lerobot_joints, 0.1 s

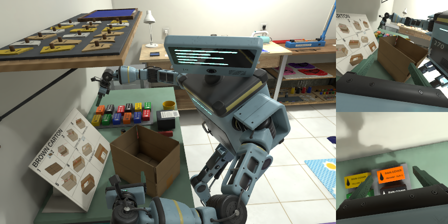R joints 92 70 -55 55 -102 65 -1, 570 -710 97, 44 -14 -89, -30 -96 0, 110. L joints 88 33 -35 65 -53 97 -73, 572 189 223, -25 -94 -24, -97 25 -1, 95. Torso joints 387. Base. Camera 631 742 802, -32 -80 -51, -92 39 -4
{"right_j1.pos": 92.1, "right_j2.pos": 70.3, "right_j3.pos": -55.4, "right_j4.pos": 54.8, "right_j5.pos": -102.0, "right_j6.pos": 65.5, "right_j7.pos": -1.3, "right_grip.pos": 100, "left_j1.pos": 88.0, "left_j2.pos": 33.4, "left_j3.pos": -34.5, "left_j4.pos": 64.5, "left_j5.pos": -53.0, "left_j6.pos": 97.3, "left_j7.pos": -73.0, "left_grip.pos": 86, "t1.pos": 387.3, "forward.pos": 0.0, "left.pos": 0.0, "turn_left.pos": 0.0}

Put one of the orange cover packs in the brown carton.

{"right_j1.pos": 90.8, "right_j2.pos": 70.1, "right_j3.pos": -55.6, "right_j4.pos": 55.2, "right_j5.pos": -101.9, "right_j6.pos": 64.2, "right_j7.pos": -0.6, "right_grip.pos": 100, "left_j1.pos": 88.0, "left_j2.pos": 33.4, "left_j3.pos": -34.5, "left_j4.pos": 64.5, "left_j5.pos": -53.0, "left_j6.pos": 97.3, "left_j7.pos": -73.0, "left_grip.pos": 86, "t1.pos": 387.3, "forward.pos": 0.0, "left.pos": 0.1, "turn_left.pos": 0.0}
